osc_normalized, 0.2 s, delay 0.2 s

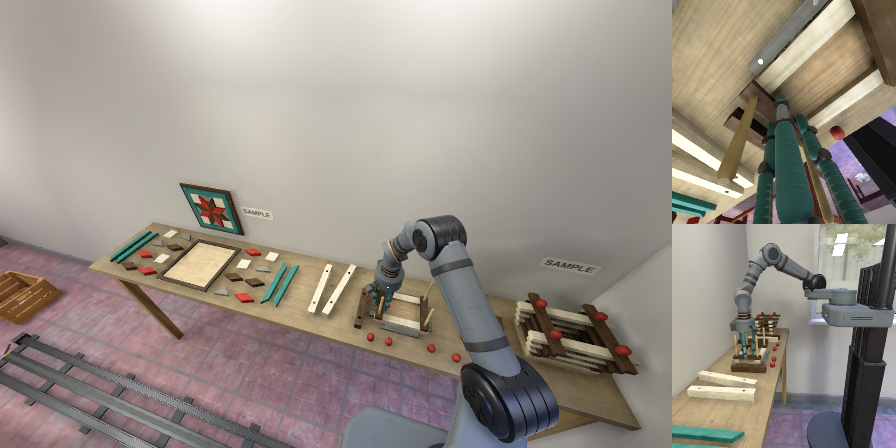R 554 145 49, 0 0 -100, 0 -100 0, 40. Base. Camera 21 191 869, 74 21 -64, 27 -96 0

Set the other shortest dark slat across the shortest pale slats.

[-0.002, 0.000, 0.001, 0.005, 0.001, 0.000, 0.18, 0.000, 0.000, 0.000]
